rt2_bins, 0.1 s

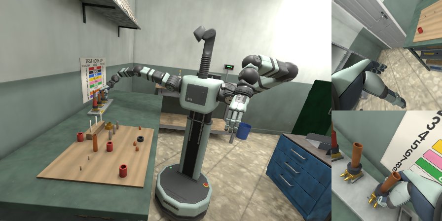R 270 -766 64, 24 22 -94, 66 -75 -1, 29, tips 11 18 104, 20 60 105, 6 60 105, -8 34 52. L 505 265 242, 0 0 -100, -100 0 0, 81, tips 13 10 103, 18 -89 104, 3 -89 105, -11 -90 102. Base. Camera 1087 291 455, -83 -44 -34, -50 86 11

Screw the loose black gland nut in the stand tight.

0 128 128 128 128 127 109 210 128 129 128 128 128 128 128 127 128 128 128 128 128 128 128 128 128 128 0 128 128 128 128 128 128 128 128 128 128 128 128 128 128 128
